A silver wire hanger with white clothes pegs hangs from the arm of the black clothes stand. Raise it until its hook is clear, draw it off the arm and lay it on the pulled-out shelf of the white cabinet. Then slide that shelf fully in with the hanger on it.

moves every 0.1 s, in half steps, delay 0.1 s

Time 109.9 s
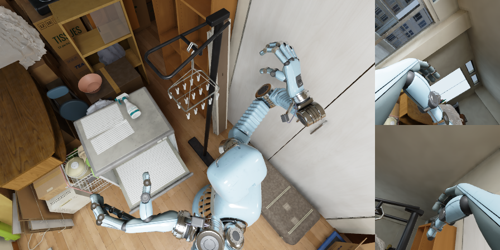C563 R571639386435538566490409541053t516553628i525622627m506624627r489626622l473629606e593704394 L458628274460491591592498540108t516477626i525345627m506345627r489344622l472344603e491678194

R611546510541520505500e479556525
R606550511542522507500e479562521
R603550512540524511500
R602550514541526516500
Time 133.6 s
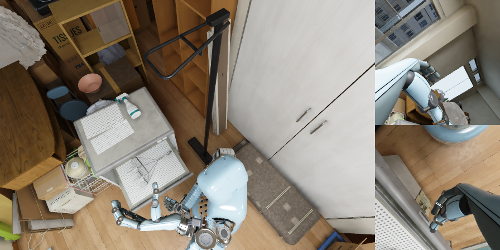C563 R448900299418509557502599488024t516569626i525609628m506609627r488610622l473613606e525838331 L457665274460491591591498540108t516477626i525345627m506345627r489344622l472344603e483712197

R497512501e497526505 L506510501e495514509
hold
hold
hold
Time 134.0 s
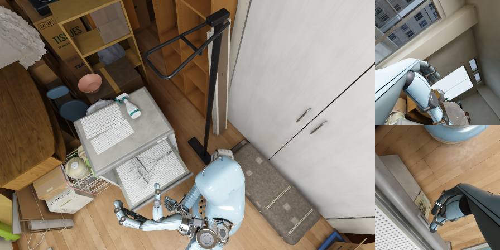C563 R448902299418509557502599488024t516569626i525609628m506609627r488610622l473613606e524844332 L459667274460491591592498540108t516477626i525345627m506345627r489344622l472344603e482716198

hold
Rt500499500i500499499m500499500r500499500l500499500 L500500500
R498500503t500509500i500495499m500495500r500495500l500495500
R494500510i500495500
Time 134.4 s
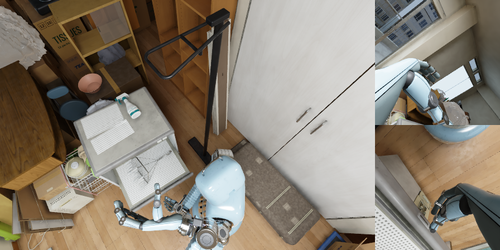C563 R448902299418509557502599488023t516569626i525609627m506609627r488610623l473612606e524844332 L458667274460491591592498540108t516477626i525345627m506345627r489344622l472344603e482716198

R489500519t500505500i500495500m500495500r500495500l500495500
R485500526t500498500i500495500m500495500r500495500l500495500
R483500530
R481500530t500501500
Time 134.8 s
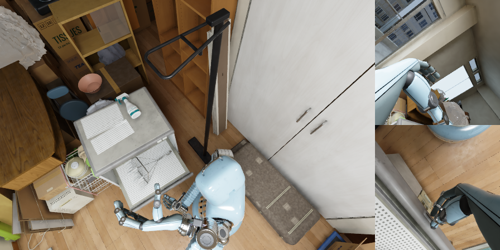C563 R445902303418509557502599488009t516576626i525602627m506602627r488603623l473605606e524844334 L458667274460491591592498540108t516477626i525345627m506345627r489344622l472344603e482716198

R476502539t500504499i500501500m500501500
R469500551502500501500t501507499i500499500m500501500e483496534
R461500561t501508498i500497500m500499500e480494539
R458500566t501507498e482492540
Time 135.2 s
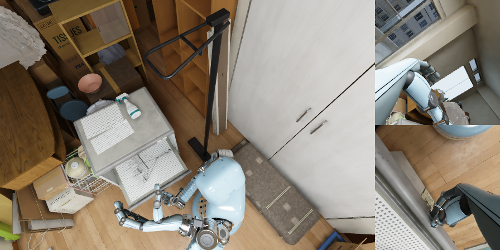C563 R440902311418509556503599487004t516580625i525600626m506602627r488602623l473604606e522843339 L458667274460491591592498540108t516477626i525345627m506345627r489344622l472344603e482716198

R456498570t500507497i499495500m500497499e482490540
R457498568t499494502i500501502m500500501e483490539
R458498566i501502502e488492530
R458498566i501503502e495494518
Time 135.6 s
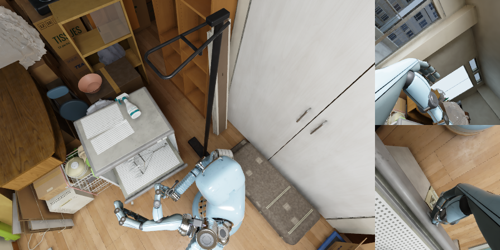C563 R431902325418509557503599487000t516583625i524598626m506600627r488602623l473604606e519842347 L458667274460491591592498540108t516477626i525345627m506345627r489344622l472344603e482716198

R458500566t500497501i501503502e496494516
R458500566e496496511
R460500563i500503502e498500503
R465500558i500503502e499500497
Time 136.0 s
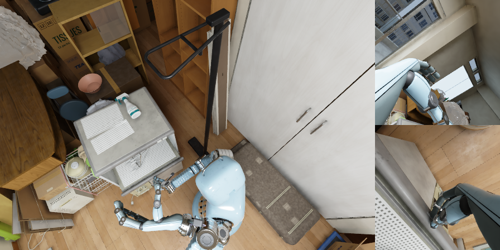C563 R423902338418509557502599488005t516578626i525599627m506600628r488602623l473604606e518841350 L458667274460491591592498540108t516477626i525345627m506345627r489344622l472344603e482716198

R471502548i500503502e498500495
R478502538e497500494
R484500528e497500496
R489500519i501503501e497500496
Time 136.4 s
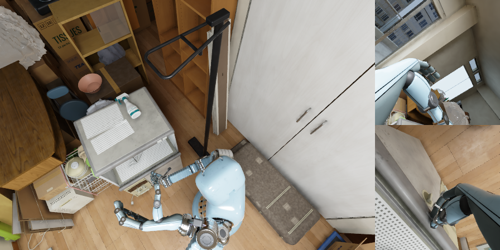C563 R417902347418509557502599488006t516578627i525600628m506600628r488602623l473604606e517841349 L458667274460491591592498540108t516477626i525345627m506345627r489344622l472344603e482716198

hold
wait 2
R500502504
R499502506
R497502510
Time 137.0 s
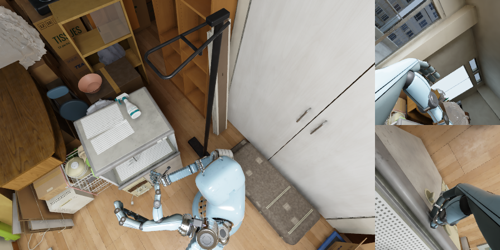C563 R416902349418509556502599488006t516578627i525601628m506600628r488602623l473604606e517841349 L458667274460491591592498540108t516477626i525345627m506345627r489344622l472344603e482716198

R496502511
R497502510i500502501
R497502510i500502500e500500496
R495502509e501500494
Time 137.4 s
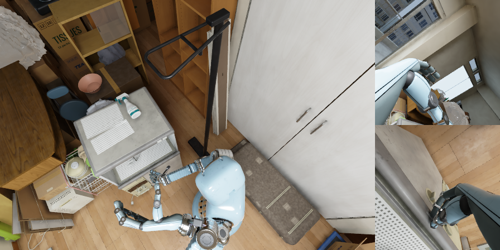C563 R416902350418509557502599488006t516578627i525601628m506600628r488602623l473604606e516840349 L458667274460491591592498540108t516477626i525345627m506345627r489344622l472344603e482716198

R495502509e499500497
R497500510e498500499
R497500510
R497500510
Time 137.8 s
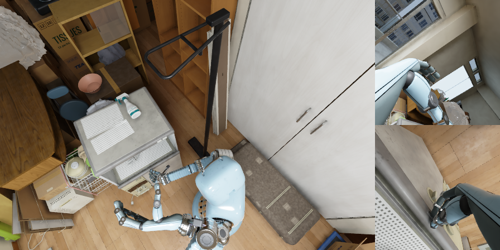C563 R415902351418509557502599488006t516578627i525601627m506600628r488602623l473604606e516841348 L458667274460491591592498540108t516477626i525345627m506345627r489344622l472344603e482716198

R496502511
R495502513i501501502
R494500515
R500500500
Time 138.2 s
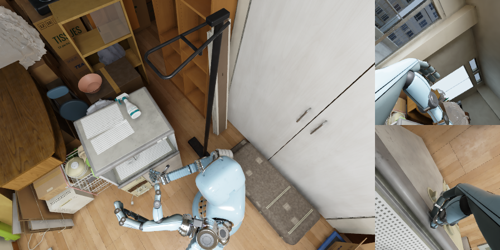C563 R415902351418509556503599487006t516578627i525600626m506600628r488602623l473604606e516840348 L458667274460491591592498540108t516477626i525345627m506345627r489344622l472344603e482716198

hold
R500500504i500502502
R500500504
hold
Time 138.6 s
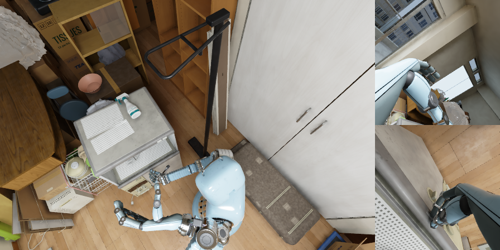C563 R415902351418509557502599488006t516578627i525600628m506600628r488602623l473604606e516841348 L458667274460491591592498540108t516477626i525345627m506345627r489344622l472344603e482716198

hold
R503500499t500494501i500510501m500508500r500507500l500508500
R509498491t500485502i500521500m500518500r500513501l500517500
R519498474t500480501i500523499r500520500l501514500
R526494457i500514498m500514499r500513500l500511499
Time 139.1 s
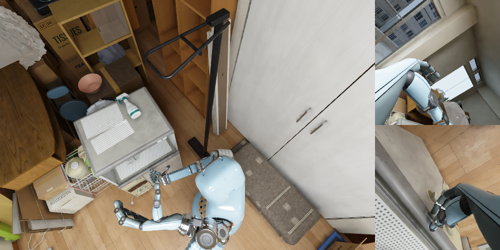C563 R416902350418509557502599488029t516568628i525616629m506613628r488611623l473616606e517841347 L458667274460491591592498540108t516477626i525345627m506345627r489344622l472344603e482716198

R533484445i500503499r500508499l499508500
R540472437t500496499
R541460436t500500499m500501500e530510475
R536452444
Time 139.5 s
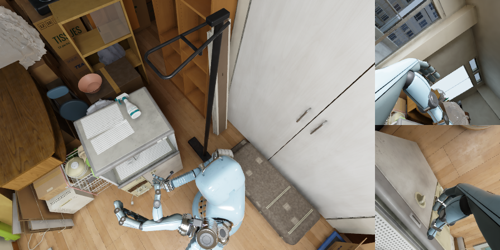C563 R424897337418509556503599488051t516555628i525623627m506623627r488623623l472626606e523843342 L458667274460491591592498540108t516477626i525345627m506345627r489344622l472344603e482716198

R530456455
R522464464
R515474474
R511486485
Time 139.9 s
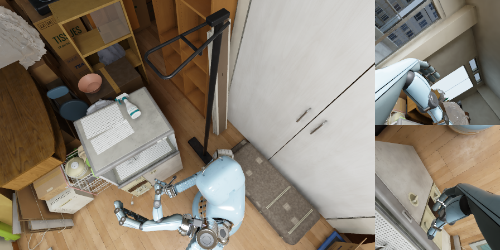C563 R430888327418509556502599488050t516556628i525623627m506623627r488623622l472626606e528845337 L458667274460491591592498540108t516477626i525345627m506345627r489344622l472344603e482716198

R506494494
hold
hold
hold
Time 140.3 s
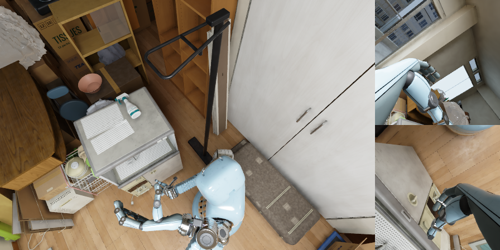C563 R431887326418509557502599488050t516556628i525623627m506623627r488623622l472626606e529845336 L458667274460491591592498540108t516477626i525345627m506345627r489344622l472344603e482716198

hold
hold
hold
hold
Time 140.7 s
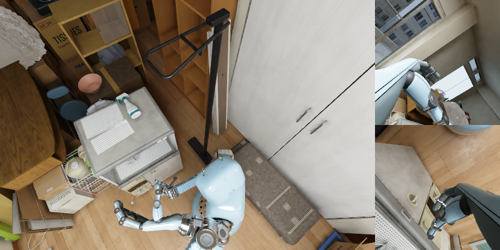C563 R431887326418509557502599488050t516556628i525623627m506623627r488623622l472626606e529845336 L458667274460491591592498540108t516477626i525345627m506345627r489344622l472344603e482716198

hold
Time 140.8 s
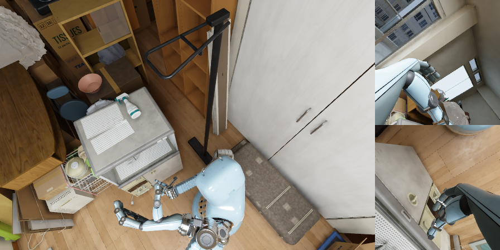C563 R431887326418509557502599488050t516556628i525623627m506623627r488623622l472626606e529845336 L458667274460491591592498540108t516477626i525345627m506345627r489344622l472344603e482716198

hold
hold
hold
R500500500
done
